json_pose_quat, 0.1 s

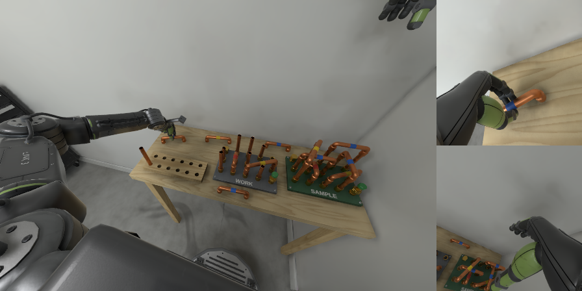R 551 -180 522, 0 0 -100, 100 -4 0, 96, tips 15 -12 123, 21 106 124, 4 106 125, -13 107 122, -28 104 102. L 546 434 23, 0 0 -100, -90 -45 0, 11, tips 14 -34 124, 23 -60 126, 6 -61 125, -9 -40 58, -21 -40 53. Base. Camera 99 27 559, 64 22 -74, 32 -95 0
{"right": {"position": [0.551, -0.180, 0.522], "rotation": [0.000, -0.720, -0.694, 0.003], "gripper": 0.096, "thumb": [0.015, -0.012, 0.123], "index": [0.021, 0.106, 0.124], "middle": [0.004, 0.106, 0.125], "ring": [-0.013, 0.107, 0.122], "little": [-0.028, 0.104, 0.102]}, "left": {"position": [0.546, 0.434, 0.023], "rotation": [0.001, 0.850, -0.527, 0.002], "gripper": 0.011, "thumb": [0.014, -0.034, 0.124], "index": [0.023, -0.060, 0.126], "middle": [0.006, -0.061, 0.125], "ring": [-0.009, -0.040, 0.058], "little": [-0.021, -0.040, 0.053]}, "base": [0.000, 0.000, 0.000]}

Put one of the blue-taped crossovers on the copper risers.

{"left": {"position": [0.545, 0.425, 0.045], "rotation": [0.001, 0.848, -0.530, 0.002], "gripper": 0.000, "thumb": [0.016, -0.050, 0.119], "index": [0.023, -0.051, 0.123], "middle": [0.005, -0.053, 0.122], "ring": [-0.010, -0.041, 0.056], "little": [-0.021, -0.041, 0.052]}}
